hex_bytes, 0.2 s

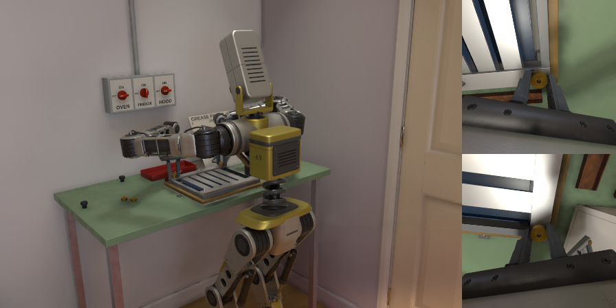R -60 594 1979, 0 100 0, -85 0 53, 26. L -270 594 1815, 0 100 0, -94 0 -34, 26. Base. Camera 652, -1 27 96, 100 3 0

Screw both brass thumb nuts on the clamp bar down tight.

800800800800800800D1B80080080080080080ED1F800800800
